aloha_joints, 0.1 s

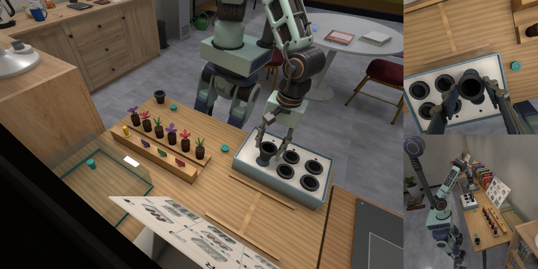R joints -30 44 31 99 -30 45 67, 341 408 151, 0 0 -100, 14 -99 0, 56. Torso joints 442. Camera 812 505 644, -53 -43 -73, -65 76 3
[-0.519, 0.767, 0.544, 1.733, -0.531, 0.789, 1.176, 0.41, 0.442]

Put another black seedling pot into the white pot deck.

[-0.537, 0.802, 0.519, 1.733, -0.549, 0.752, 1.190, 0.31, 0.442]
